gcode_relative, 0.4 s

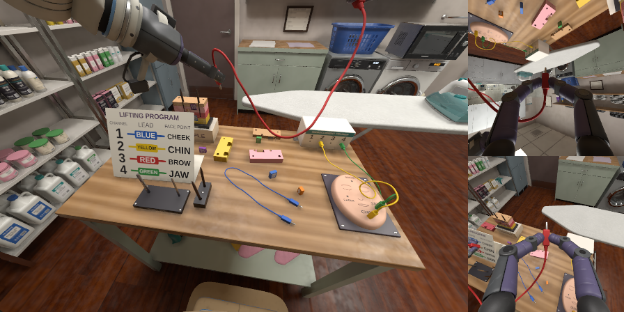R 497 -136 473, 80 29 -52, 32 -95 -4, 6, tips 0 -11 146, 0 11 146. L 453 101 355, 59 -57 -57, 70 71 2, 5, tips 0 10 145, 0 -12 146. Base. Camera 112 12 459, 72 10 -69, 14 -99 0

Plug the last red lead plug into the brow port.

T1 G91 G1 X24.0 Y-17.1 Z-68.7 A-3.9 B7.0 C-3.4 S0.0
T1 M100 (index) 0.0 2.1 1.1
T2 G91 G1 X20.8 Y54.3 Z24.7 A-2.3 B-0.4 C1.3 S0.0
